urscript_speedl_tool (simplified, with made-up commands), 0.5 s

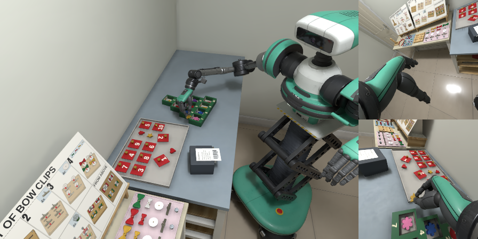R 43 838 1049, 20 92 -32, -83 -2 -56, 0, tips 15 40 124, 16 57 126, 6 44 67, -10 42 59, -21 41 54. L 472 567 448, 1 100 1, 91 -1 42, 96, tips 15 12 123, 21 -106 124, 4 -106 125, -13 -107 122, -28 -104 102. Base. Camera 928, 0 64 77, 100 0 0

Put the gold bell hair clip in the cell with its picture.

right: speedl(in_tool([-0.072, -0.215, -0.028, 0.24, 0.01, -0.57]), a=5)
right: rq_move(255)
right: set_thumb([0.000, 0.000, 0.000])
right: set_index([0.000, 0.000, 0.000])
right: set_middle([0.000, 0.000, 0.000])
right: set_ring([0.000, 0.000, 0.000])
right: set_little([0.000, 0.000, 0.000])
left: speedl(in_tool([0.000, 0.000, 0.000, 0.00, 0.00, 0.00]), a=5)
left: rq_move(0)
left: set_thumb([0.000, 0.000, 0.000])
left: set_index([0.000, 0.000, 0.000])
left: set_middle([0.000, 0.000, 0.000])
left: set_ring([0.000, 0.000, 0.000])
left: set_little([0.000, 0.000, 0.000])
set_base([0.000, 0.000, 0.000])
